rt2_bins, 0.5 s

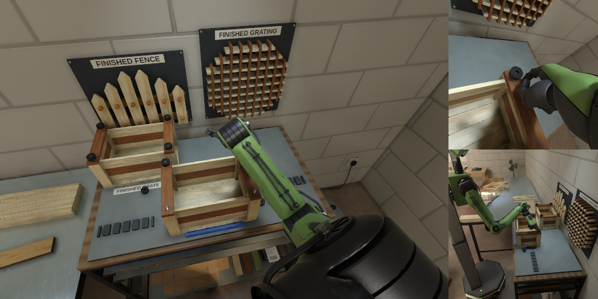R 473 -371 1046, -5 13 -99, 31 -94 -14, 0, tips 32 78 94, 29 110 121, 5 40 64, -10 38 59. Base. Head -35 47. Camera 116 -46 1631, 56 -39 -73, -58 -82 0

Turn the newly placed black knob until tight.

0 151 120 128 130 127 135 255 128 128 128 128 128 128 128 128 128 128 128 128 128 128 128 128 128
